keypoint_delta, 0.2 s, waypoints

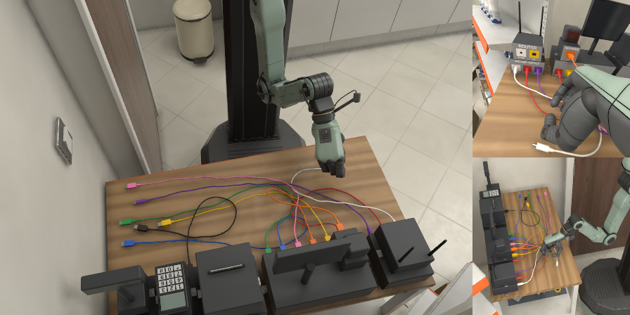R 308 1027 633, 40 91 -9, -17 -2 -98, 6, tips 22 38 129, 24 75 131, 8 52 89, -13 49 80. Base. Camera 1108, -1 84 55, 100 2 0

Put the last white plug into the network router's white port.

R482520508498501518505501518t500501500i500500500m500500500r500500500 B500500500
